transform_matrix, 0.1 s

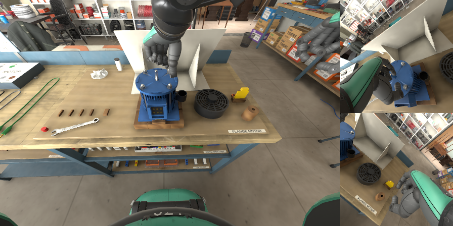R 380 -332 275, 1 0 -100, 98 18 1, 11, tips 17 28 106, 18 65 107, 7 43 74, -10 40 66, -21 39 60. L 448 -9 224, 0 0 -100, -95 -31 0, 11, tips 18 -29 106, 18 -66 108, 6 -43 74, -10 -40 66, -21 -39 60. Base. Head -2 43. Camera 144 -3 410, 63 -2 -78, -3 -100 0
right matrix: -0.182 0.983 0.008 0.380 0.983 0.182 0.002 -0.332 0.001 0.008 -1.000 0.275; gripper: 0.011; thumb: 0.017 0.028 0.106; index: 0.018 0.065 0.107; middle: 0.007 0.043 0.074; ring: -0.010 0.040 0.066; little: -0.021 0.039 0.060
left matrix: 0.311 -0.950 0.000 0.448 -0.950 -0.311 0.002 -0.009 -0.002 -0.001 -1.000 0.224; gripper: 0.011; thumb: 0.018 -0.029 0.106; index: 0.018 -0.066 0.108; middle: 0.006 -0.043 0.074; ring: -0.010 -0.040 0.066; little: -0.021 -0.039 0.060
base: 0.000 0.000 0.000
head: -0.034 0.749

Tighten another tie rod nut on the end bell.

right matrix: -0.182 0.983 0.007 0.381 0.983 0.182 0.003 -0.332 0.001 0.008 -1.000 0.275; little: -0.020 0.039 0.059
left matrix: 0.439 -0.898 -0.006 0.440 -0.898 -0.439 0.006 -0.008 -0.008 0.003 -1.000 0.222; index: 0.018 -0.066 0.107; ring: -0.010 -0.040 0.065
